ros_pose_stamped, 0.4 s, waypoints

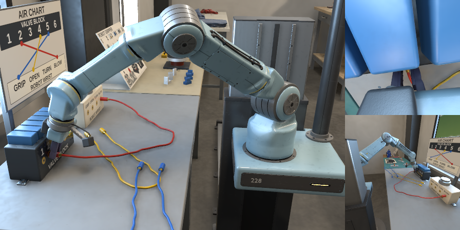R 277 -617 57, 0 -32 -95, -100 0 0, 13. Camera 1095 -186 524, -92 -11 -38, -12 99 0
pose: {position: {x: 0.2768, y: -0.6169, z: 0.0574}, orientation: {x: 0.699, y: -0.697, z: 0.113, w: 0.114}}
gripper: {position: 0.0133}

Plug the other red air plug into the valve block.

pose: {position: {x: 0.2769, y: -0.6152, z: 0.0572}, orientation: {x: 0.699, y: -0.696, z: 0.114, w: 0.116}}
gripper: {position: 0.0235}
